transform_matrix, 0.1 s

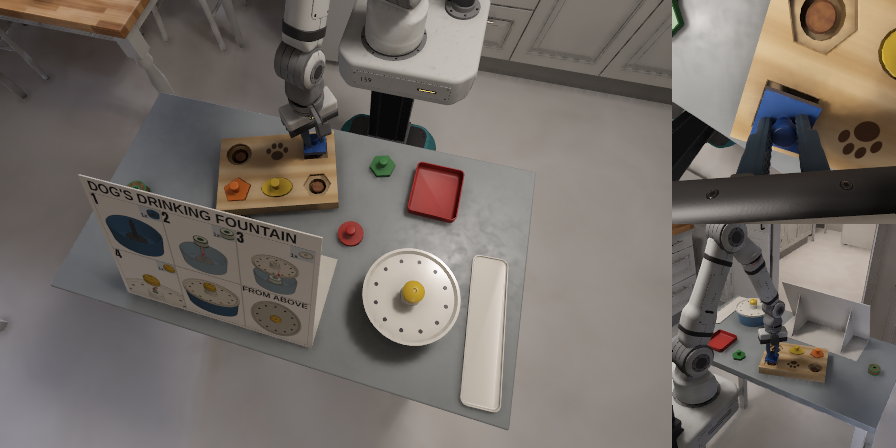R 397 -108 75, -1 0 -100, 71 -71 0, 21. Base. Camera 831 103 761, -34 -14 -93, -28 96 -5
matrix: 0.705 0.709 -0.005 0.397 0.709 -0.705 0.001 -0.108 -0.003 -0.004 -1.000 0.075; gripper: 0.021
base: 0.000 0.000 0.000

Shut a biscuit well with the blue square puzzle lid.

matrix: 0.706 0.708 -0.005 0.397 0.708 -0.706 0.002 -0.108 -0.002 -0.004 -1.000 0.068; gripper: 0.015
